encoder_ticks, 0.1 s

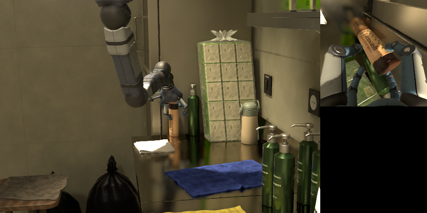R joints 11 17 97 0 -82 11, 514 -98 926, 52 -10 -85, 78 -35 52, 76, tips 0 -46 147, 47 0 146, 0 46 147, -47 0 146. Torso joints 449. Base. Camera -1540 -535 1369, 95 24 -20, 24 -97 -3
2170,2243,3151,2049,1113,2179,76,0,-46,147,47,0,146,0,46,147,-47,0,146,449,0,0,2048

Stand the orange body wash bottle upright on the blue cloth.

2172,2243,3152,2041,1113,2185,67,0,-41,147,42,0,146,0,41,147,-42,0,146,449,0,0,2048
